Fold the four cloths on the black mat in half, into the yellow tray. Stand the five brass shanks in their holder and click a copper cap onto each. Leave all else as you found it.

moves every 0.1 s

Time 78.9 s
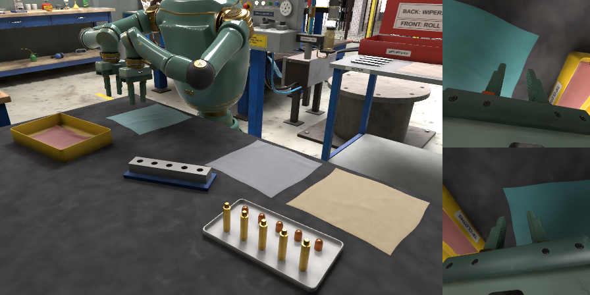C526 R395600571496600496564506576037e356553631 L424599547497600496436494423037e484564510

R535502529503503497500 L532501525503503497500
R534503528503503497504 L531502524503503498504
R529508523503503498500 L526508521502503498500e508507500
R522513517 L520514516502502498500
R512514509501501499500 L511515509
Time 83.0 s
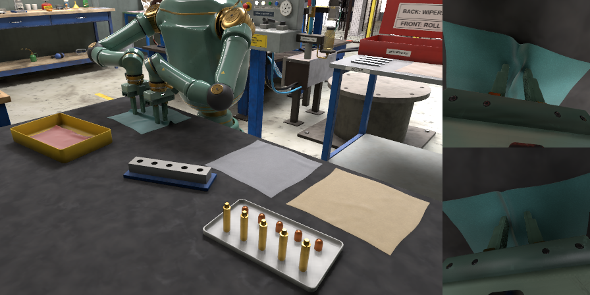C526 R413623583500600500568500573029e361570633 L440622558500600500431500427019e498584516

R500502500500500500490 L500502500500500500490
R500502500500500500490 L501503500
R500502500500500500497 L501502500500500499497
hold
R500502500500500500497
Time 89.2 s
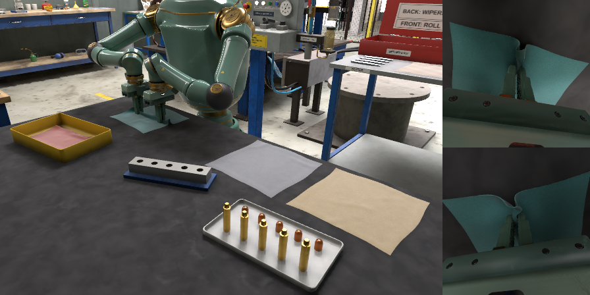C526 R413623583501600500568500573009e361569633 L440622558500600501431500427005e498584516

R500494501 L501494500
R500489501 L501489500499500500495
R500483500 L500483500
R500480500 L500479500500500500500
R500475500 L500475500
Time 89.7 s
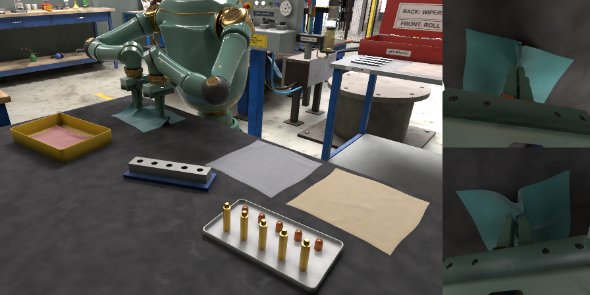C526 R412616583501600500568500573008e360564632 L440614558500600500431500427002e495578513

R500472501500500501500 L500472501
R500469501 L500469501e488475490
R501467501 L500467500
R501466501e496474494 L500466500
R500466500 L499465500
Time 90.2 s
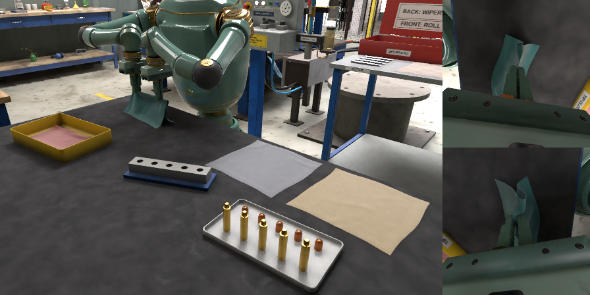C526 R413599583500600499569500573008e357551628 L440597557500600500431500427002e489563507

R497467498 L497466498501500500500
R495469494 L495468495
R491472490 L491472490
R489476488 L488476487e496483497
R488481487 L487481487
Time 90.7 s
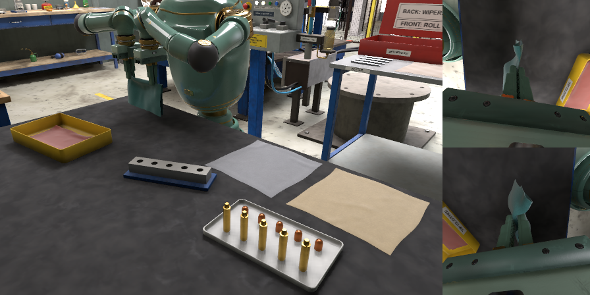C526 R408584578500600500569500573008e356538626 L436583553500600501431501427002e486549504

R489485488 L489486488
R490489490 L491488490e499485498
R492491493 L493491493e500486498
R495494495 L495494495
R498496497 L497496497
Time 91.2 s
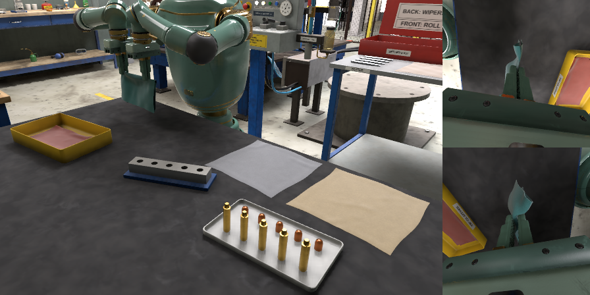C526 R404579574500600500569500573008e356534626 L432578549500600500431501427002e485543503

hold
R500499500 L500499500
hold
hold
hold
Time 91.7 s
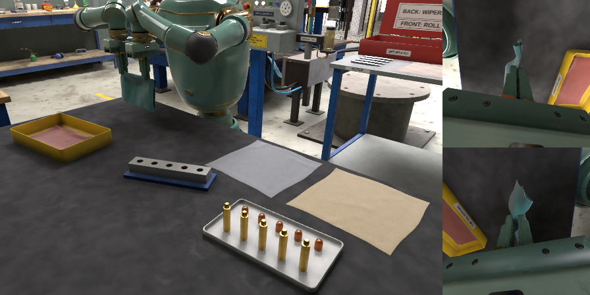C526 R404579574500600500569500573008e356534626 L432578548500600500431500428002e485542503

hold
hold
hold
R497500497 L498500498499499501500
R493500494499499501500 L494500494498499501500
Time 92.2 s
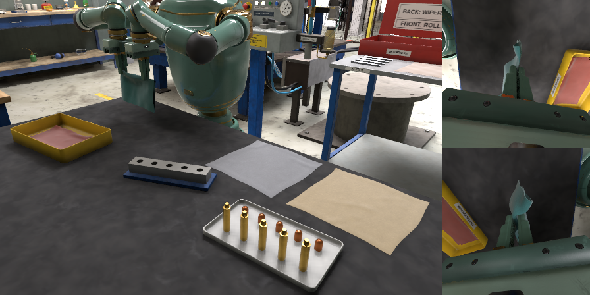C526 R403579573500600500568500573008e356534626 L431578548499600500432499427002e485543503

R487500488497499502500e500507500 L488500489497499502500
R481499483495498504500e500510500 L482500484496499503500
R475499477495498504500 L477500479495498504500
R472499474494498505500 L474499476494498505500
R471500473493498505500 L473499475493497506500
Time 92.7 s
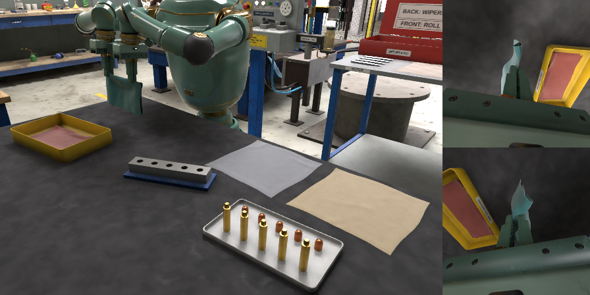C526 R391579562494599491566511575008e356538625 L420578538494599492434490426002e483544504

R471499473493498505500 L473499475493497506500e491511506
R471499473493498505500 L472499475493497506500e490513508
R471499472493498506500 L472500475493498505500e488512509
R471499473493498506500 L473499475493498505500e488512509
R470499473493497506500 L473499475493498506500
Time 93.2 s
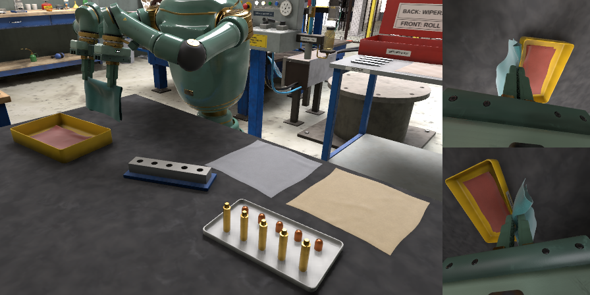C526 R376579548485597480561525575008e358544623 L405578525486597481439476425002e477549508

R470499472493497505500 L473499475493497506500
R471499472493498505500 L473499475493497506500
R471498473493498506500 L473498475493498506500
R472498473493498506500 L472498475492498506500
R472499473493498505500 L472498475492498506500e485509515
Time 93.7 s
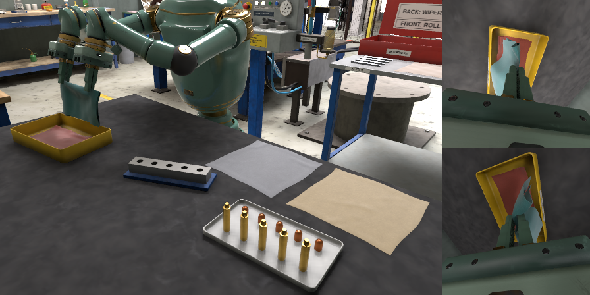C526 R360579533478593469555538575008e361549618 L391578512479593469445462426002e470554514

R471499472493498505500 L473499475493498506500
R471498472493497506500 L473498475493498506500
R472498472493498506500 L473498475493498506500
R473502472492498505500 L474501474493498506500
R475506473492498505500 L475506474493498506500
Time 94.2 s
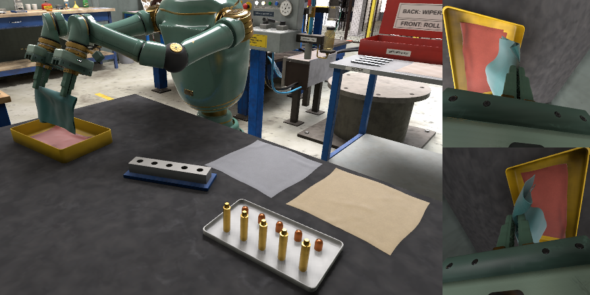C526 R345580519472587459548550572008e366550612 L377579499473587458452450428002e462553521

R480512476494499505500 L480511477494499505500
R485514480495500504500 L485513481495500504500
R492512486 L491511487496500503500
R495507492497500501500 L495507492
R498503496 L498503497
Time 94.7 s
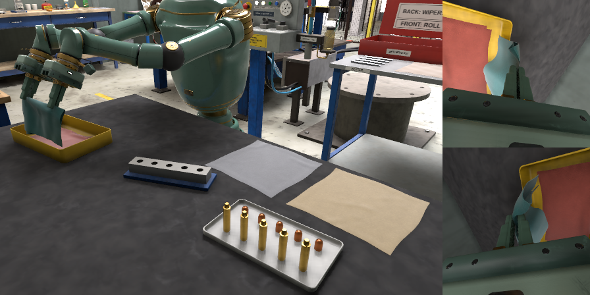C526 R339586511469583453546556569008e370552607 L371585491470583453455444431002e459552523

hold
L500499500
hold
hold
hold
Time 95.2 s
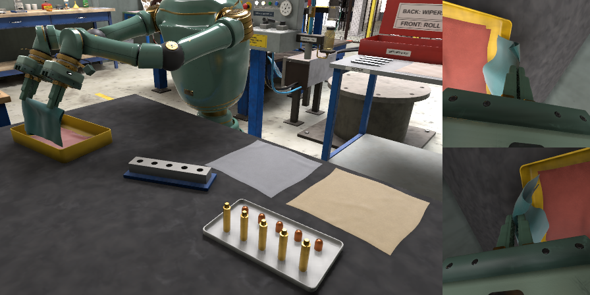C526 R339586511469583453545556569008e370552607 L371585491469583453455444431002e459552523

hold
hold
hold
hold
hold
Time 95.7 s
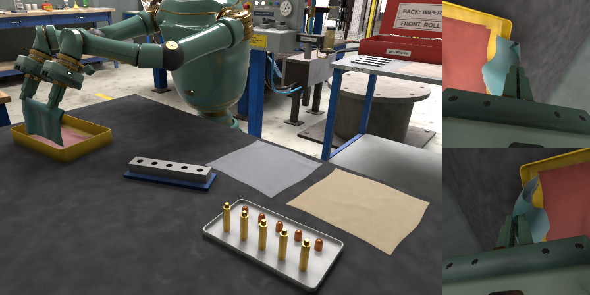C526 R339586511469583453546556569008e370552607 L371585491469583453455444431002e459552523

hold
R501501500 L501501501
R501503500 L501504501
R501508501 L501508500
R501511501 L501511501500501501500
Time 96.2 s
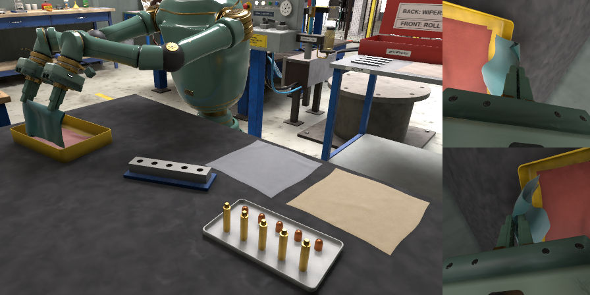C526 R339589511469583453546556569008e370553607 L371587491469583453455444431002e459553523

R502514502 L502515502
R503515504501500500500 L503516504
R505515508502500499500 L505514508501500499500
R507513511502500499500 L507513511
R509512512502500498500 L508512512502500498500
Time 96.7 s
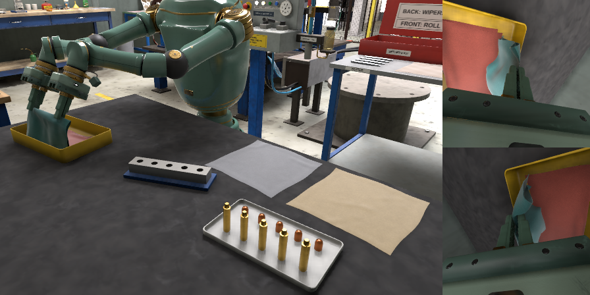C526 R341596514470584455546554570008e370557609 L373595494469583454454445431002e462559523

R509512512503500498500 L509513513503500498500
R508513513504500497500 L508513512504500497500
R508513513504500497500 L508514512504500497500
R508512512504500497500 L508512512504500497500
R508513512504500497500 L509513513504500498500
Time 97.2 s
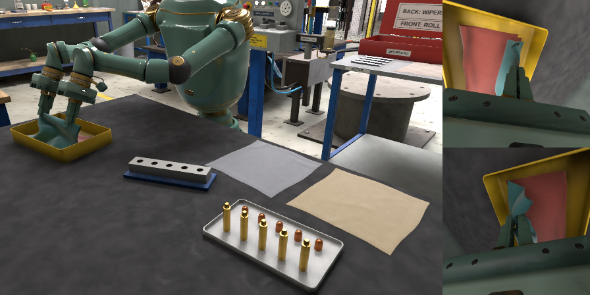C526 R346603521474588460549547573008e369562613 L377602501473588460451452427002e464564523

R508513512504500498500 L509513512504500497500
R508513512505500498500 L508513512504500497500
R508514512505500497500 L508513513505500497500
R508514512505500496500 L508514512506500497500
R508514512506500496500 L508514512507500496500
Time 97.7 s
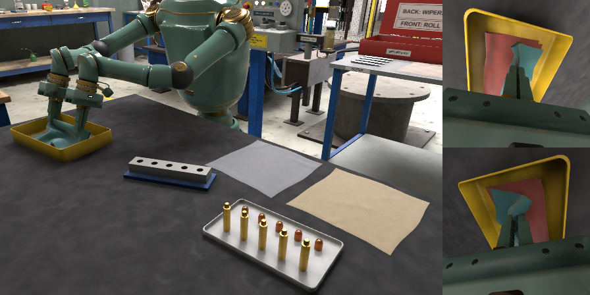C526 R350611527479592468551538577008e368565616 L381610507478592468449461423002e466568524

R508514512508500495500 L508514512507500495500
R508513511508500495500 L507513511507500495500
R507510509506500496500 L506511509506500496500
R505507506504500497500 L505508507504500497500
R503504504503500498500 L503505505503500498500
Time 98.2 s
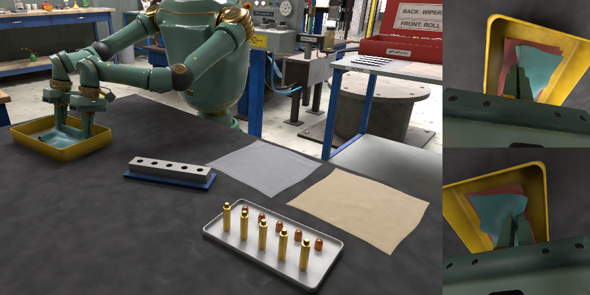C526 R353617531486597478553526580008e370566615 L384616512485596478446473420002e465570526

R501502502
hold
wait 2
R501500501
R500502501
R500503500
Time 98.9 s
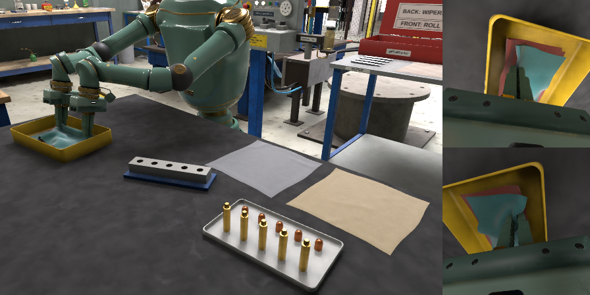C526 R353618532486597479553525581008e370566615 L384616512485597479446474420002e465570526

R501503500500500500510
R501501500500500500508 L501499500
hold
hold
hold
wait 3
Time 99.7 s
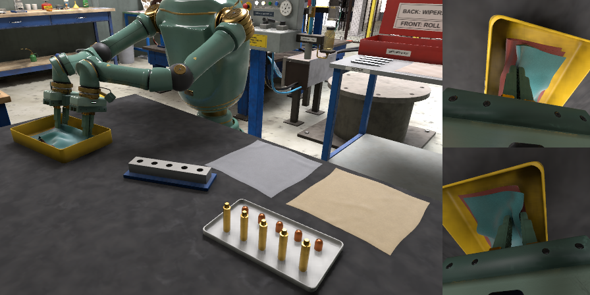C526 R353619532486597479554525581016e370567614 L384616512485597478446474420002e465570526

R500499501500500500484
hold
hold
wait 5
R500498499 L500498499
R499495497 L499495498
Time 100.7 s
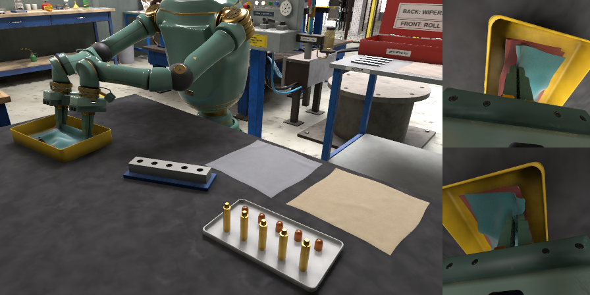C526 R353618531486597479554525581007e370567614 L384616511485597478446474420002e465570526

R497491494 L497491495
R495488492 L495488493
R494485490499500501500 L493485490
R493482489 L493483489
R492481489 L493481488499499500500
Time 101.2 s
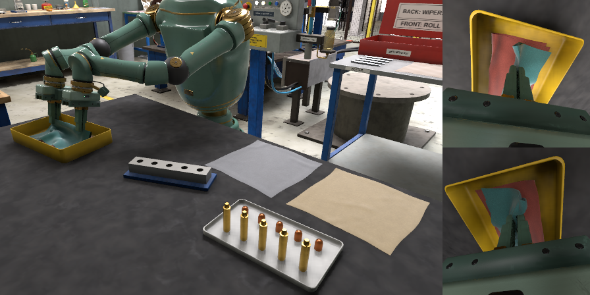C526 R349611526485597479553526580007e372562609 L381609507485597479446474420002e462565526

R493480488499500501500 L492481488
R493481488498500501500 L492480488498500501500
R493481489497500502500 L493480489
R493480489 L493480489498500502500
R493480489498499502500 L493480489497500502500
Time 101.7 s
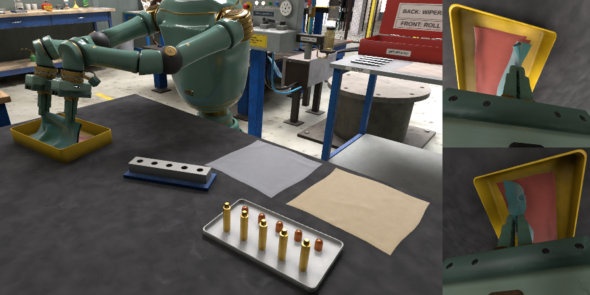C526 R345601520484596476553529580007e374554603 L377599500484596476447471420002e457556527

R493479489497500502500 L493480489497500502500
R493480489497500502500 L493480490498500502500
R493482490498500502500 L493481491498500502500
R495484491498500502500 L495484491498500501500
R496489494 L497489493498500501500
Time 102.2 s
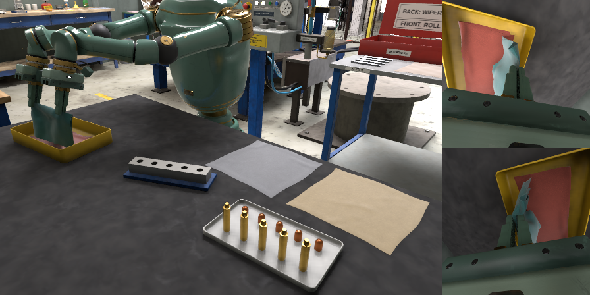C526 R342592515481594472552534579007e378546598 L374590495482594472448467421002e454548528

R498493497 L497492497
R499496499499500500500 L499496499
hold
hold
R501499500
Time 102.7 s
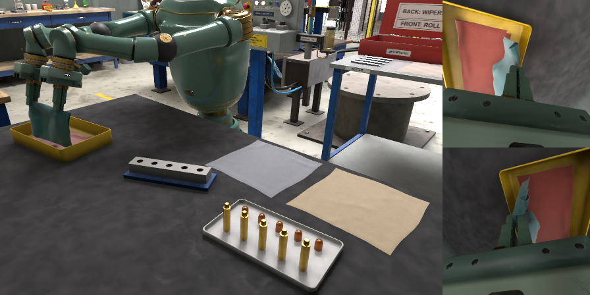C526 R341591514481594471552535578007e378545597 L373589494481594472448466422002e453547529

hold
hold
hold
hold
hold
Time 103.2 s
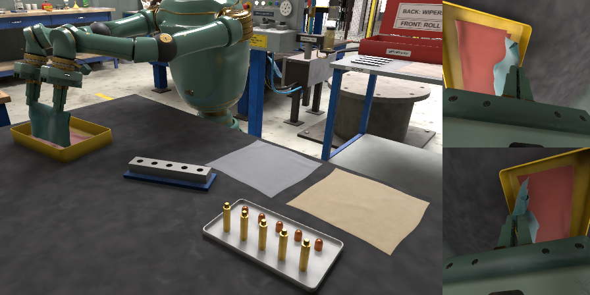C526 R341591514481594471552535578007e378545597 L373589494481594472448466422002e453547529

hold
hold
hold
R500499501501500501500
R500499501501501502500
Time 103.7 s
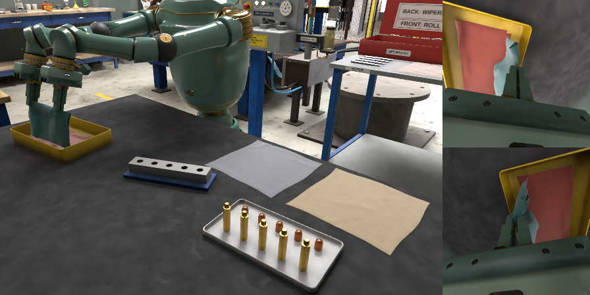C526 R341591514480594472551535578007e379545597 L373589494481594472448466422002e453547529

R500499501502501502500
R499500501502501503500
R499499501502501503500
R499500501502502503500
R499499501502502503500
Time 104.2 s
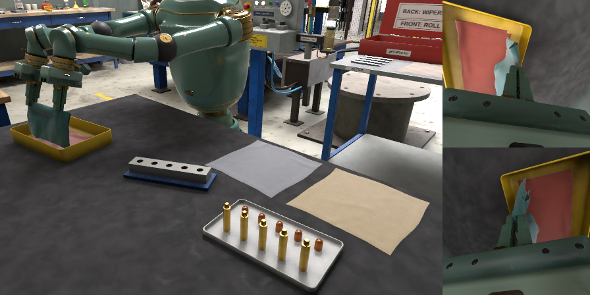C526 R340591515475594476552534578007e380544595 L373589495481594472448466422002e453547529

R500499501502501504500
R499499502502501504500
R499499502502502503500
R500499501502502503500
R500499501502501503500
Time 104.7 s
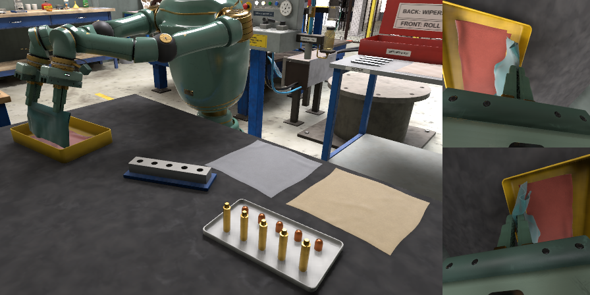C526 R340591515469593480552535578007e382543594 L373589495481594472448466422002e453547529

R499499501
R499499501501501502500
R500499501
hold
hold
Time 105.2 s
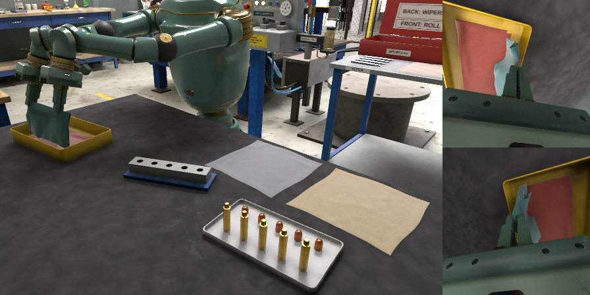C526 R340591515467592481552535578007e383543593 L373589495481594472448466422002e453547529

hold
hold
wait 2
R500499499499500500500 L500499498499500501500
R499499496497500501500 L499499496497500501500
R497499492495500503500 L498500493495500503500
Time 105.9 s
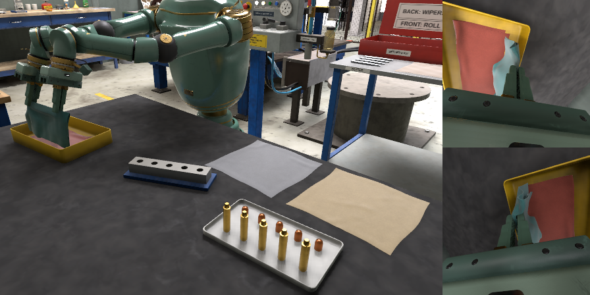C526 R340591514466592479552536578007e383543593 L373589494480593470448464422002e454547528

R495500490493500505500 L496499490492500505500
R495500486491500507500 L495500486491500506500
R495502486489500507500 L496502486490500506500
R498507492491500506500 L498507492491500506500e511511490
R501511500494500504500 L501511500494500504500e512513491
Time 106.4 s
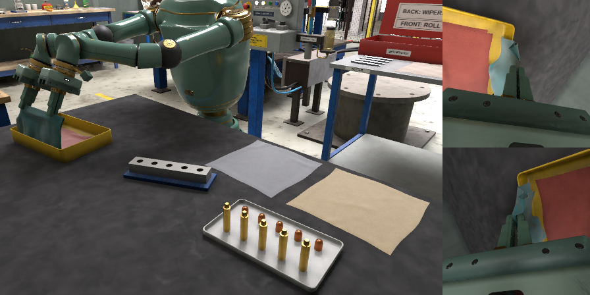C526 R337593508457584466547552571007e380548596 L371590488472585456453448429002e458552525

R505510508 L506511508
R508507513500500500500 L509508512
R509505515501500499500e486508516 L510506514501500499500
R509506515502500499500 L510506515
R509508515502500498500 L510508514502500498500
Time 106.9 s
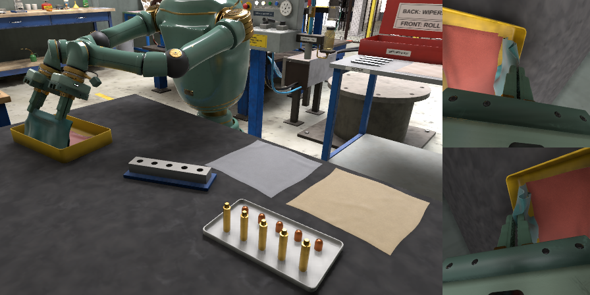C526 R341597514456583465546554570007e373554605 L374595493470584455453446430002e463558522

R509510514503500497500 L509510513503499498500
R508512513504500498500 L508512512504499498500
R507512512504500498500 L508513512504500497500
R508513512504500497500 L509513512504500497500
R507513512504500497500 L508512512503500498500
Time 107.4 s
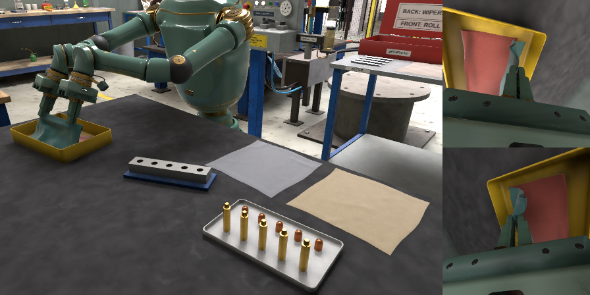C526 R345604520460587470548548573007e371559609 L379601500474588461452453426002e465563522

R508512512504500498500 L508513512503500497500
R508513512504500498500 L508513512504500497500
R508513512504500497500 L508513512505500497500
R507514512505500496500 L508514511505500497500
R508514512507500496500 L508514511506500496500
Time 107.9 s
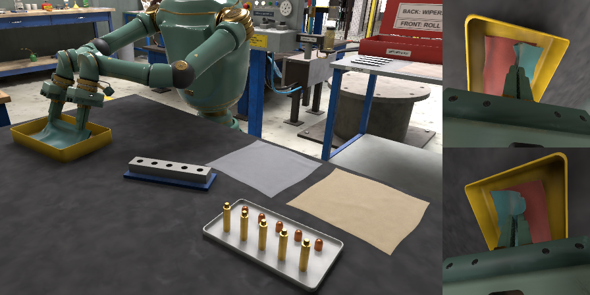C526 R349611526465591476551540577007e370562611 L383609506478592467449461423002e467567523

R508514512507500496500 L508514511507500495500
R507512510507500496500 L507513510507500495500
R506511509506500496500 L506511509506500496500
R504508507504500497500 L505507507504500497500
R503505505503500498500 L503504504
